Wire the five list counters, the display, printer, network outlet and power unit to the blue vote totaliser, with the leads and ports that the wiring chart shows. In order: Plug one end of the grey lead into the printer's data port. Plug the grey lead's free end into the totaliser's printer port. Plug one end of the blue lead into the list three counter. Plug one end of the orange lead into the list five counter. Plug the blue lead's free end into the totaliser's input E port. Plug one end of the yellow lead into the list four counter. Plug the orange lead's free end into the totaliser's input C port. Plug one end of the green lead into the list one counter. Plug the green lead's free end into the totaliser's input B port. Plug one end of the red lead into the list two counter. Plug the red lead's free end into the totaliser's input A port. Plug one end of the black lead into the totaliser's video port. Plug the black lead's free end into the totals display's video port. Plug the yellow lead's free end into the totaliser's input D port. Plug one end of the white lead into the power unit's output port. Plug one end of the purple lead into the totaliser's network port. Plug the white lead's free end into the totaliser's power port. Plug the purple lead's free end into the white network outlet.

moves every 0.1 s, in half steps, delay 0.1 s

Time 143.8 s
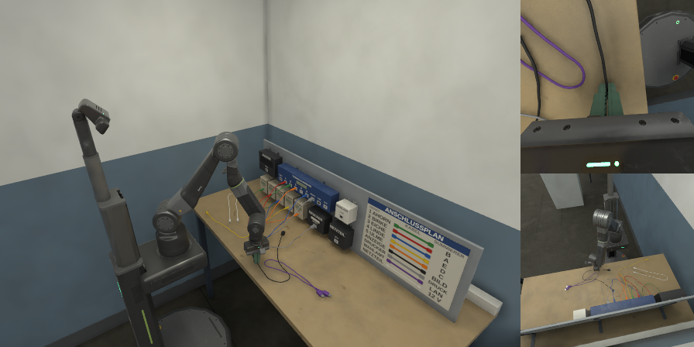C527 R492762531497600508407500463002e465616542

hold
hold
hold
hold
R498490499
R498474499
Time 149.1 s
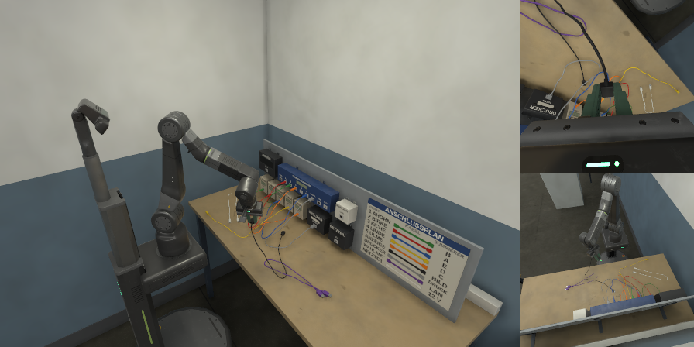C527 R490704535508592538402499521018e416592537

R522406451505526498500
R523408453508526497500
R521410457510526495500
R521410457510526495500
R522412459511526494500
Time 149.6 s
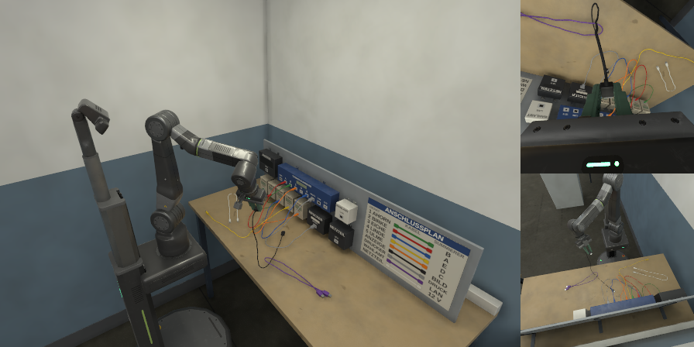C527 R496675520522589540412500548018e405590536

R522414461514524491500
R520416465515524489500
R520418467516524487500
R519420469516522487500
R519422469514522486500
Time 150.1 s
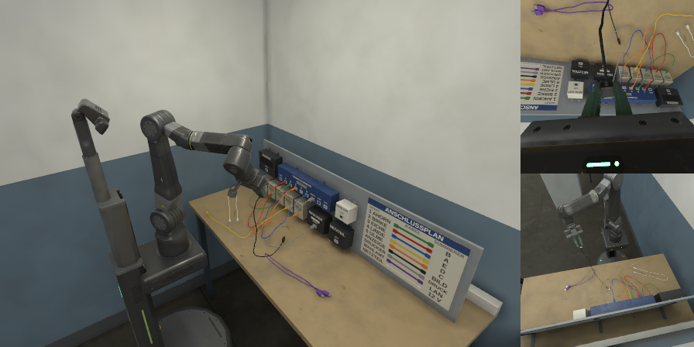C527 R502654510538581544424500565018e403590536

R519422469514522486500
R519420469515522484500
R517418472513522484500
R514416480511522483500
R513414488512522481500
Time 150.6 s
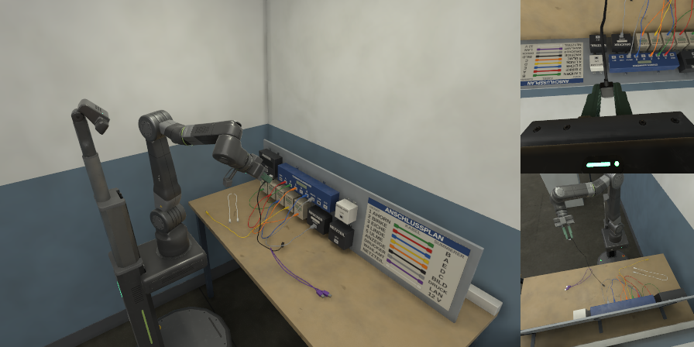C527 R507632500558568544440499580018e401590536

R512412492512522481500
R508412497512520481500
R507410503511520478500
R505406510509520478500
R502406516509518478500
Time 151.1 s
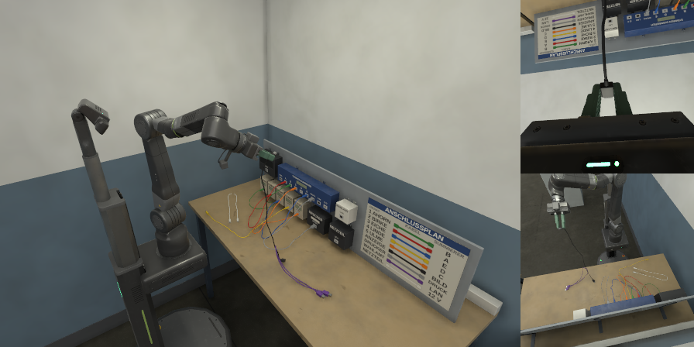C527 R510608498577551537457500590018e395589539

R501406520509518478500
R500414522508516480500
R499434519506512485500
R499456513504508489500
R502478507
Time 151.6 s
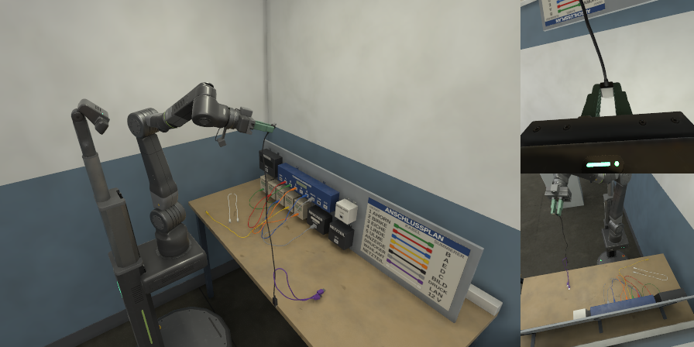C527 R510584503590534527472500596018e387590544

R501494503
hold
hold
hold
hold
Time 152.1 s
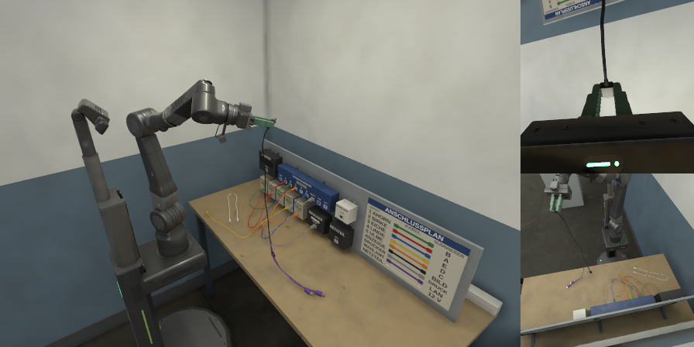C527 R511581503592531526473499596018e387590545

hold
R500502504
hold
hold
hold
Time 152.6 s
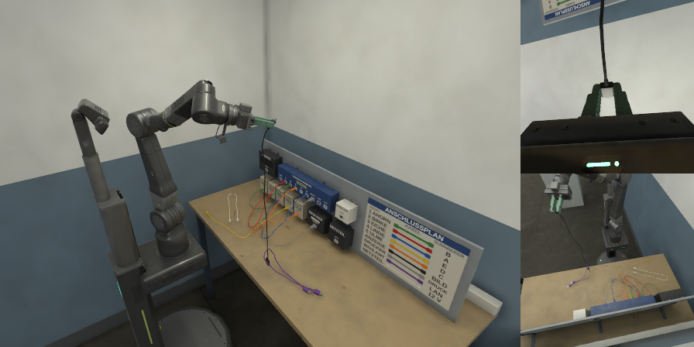C527 R511582503591531526473499596018e387590545

hold
hold
hold
hold
hold
